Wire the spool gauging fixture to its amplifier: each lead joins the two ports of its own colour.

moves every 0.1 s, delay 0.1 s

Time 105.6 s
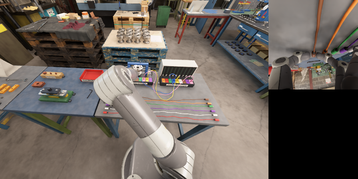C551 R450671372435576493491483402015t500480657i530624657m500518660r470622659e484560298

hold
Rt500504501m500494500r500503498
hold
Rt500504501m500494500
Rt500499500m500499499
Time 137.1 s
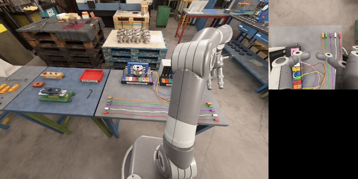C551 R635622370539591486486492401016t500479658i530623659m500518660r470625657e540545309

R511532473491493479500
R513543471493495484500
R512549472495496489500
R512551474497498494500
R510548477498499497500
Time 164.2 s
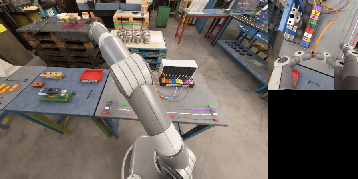C551 R474619397537592514526505404007t500484659i530595676m500514661r470595676e495554300

R513497530506491477500
R514500530507492476500
R514507529507492476500
R512521526506492479500
R509541518504494485500
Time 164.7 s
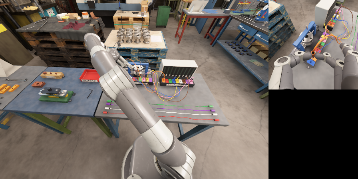C551 R482620412565570530541501409007t500484659i530595676m500514661r470595676e485566305

R505554508503498491500
R501557500502501497500
R499550493500505500500
R500536488500509500500
R499523488500510500500t500525482m500463470
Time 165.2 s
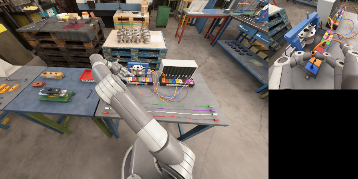C551 R483646414573561530538499408007t500484659i530595676m500514661r470595676e477578308

R499512491500507500500
R500505495500505500500t500524483i500499500m500463471r500499500
R500501498t500521485i500496502m500467475r500496502
Rt500518488i500492503m500471480r500492503
Rt500515490m500476484
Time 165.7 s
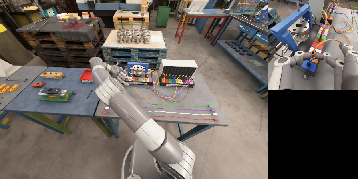C551 R483651410576561523529500404006t500484659i530591678m500514662r470591678e475584310

Rt500513492i500498501m500479487r500498501
Ri500503499r500503499
Ri500505498r500505498
hold
hold
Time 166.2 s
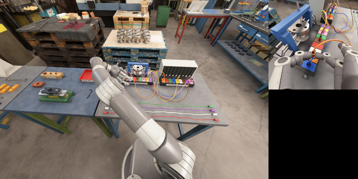C551 R483651410576561523529500404007t500484659i530591678m500514662r470591678e475584310

Ri500502499r500502499
R500501500
R500504500
R500506500
R500507500499499500500
R500506500
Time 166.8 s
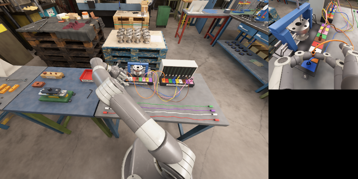C551 R483653410576561523529499404007t500484659i530593676m500514662r470593676e475585310

R500506500
R500505500
R500504500
R500504500
R500504500t500514491i500501500m500478486r500501500
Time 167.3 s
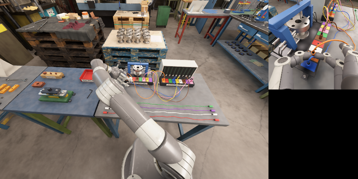C551 R483655411576561523530499405007t500484659i530593676m500514662r470593676e474586311

R500504499t500517489m500474483
R500504499t500519487m500471479
Rt500521485m500468476
Rt500523484m500465473
Rt500525481m500462469
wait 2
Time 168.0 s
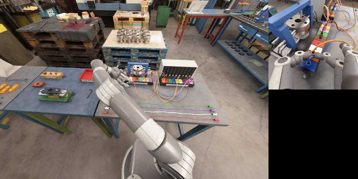C551 R482656411576561523530499405006t500484659i530594676m500514661r470594676e474586311

R500504500
R500505500
R500506499
R500506499
R500507499
R500508499
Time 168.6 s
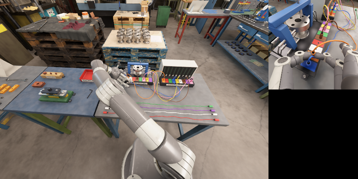C551 R482657411576561523530499405006t500484659i530594676m500514661r470594676e474587311

R500508500
R500507499
R500507499
hold
hold
R500506499500501501500t500523484i500503499m500465473r500503499
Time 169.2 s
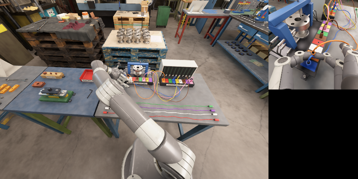C551 R482657411576561523530499405007t500484659i530594676m500514661r470594676e474587311

R500504499t500513491i500515492m500479486r500514492
Rt500500497i500521487m500498496r500521488
R500503500499500500500t500495499i500521486m500505499r500521487
R500501500t500495499i500515489m500506499r500518487
R499498499t500495500i500509493m500507501
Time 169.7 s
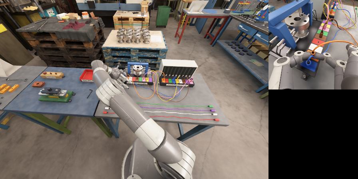C551 R482658410576561523529499404010t500482658i530616663m500515659r470617663e474587311

R497492498t500498500i500506495
R495487499i500504497m500503500
R495480499t500501500m500501500
R496475499m500499500
R499467499m500498500
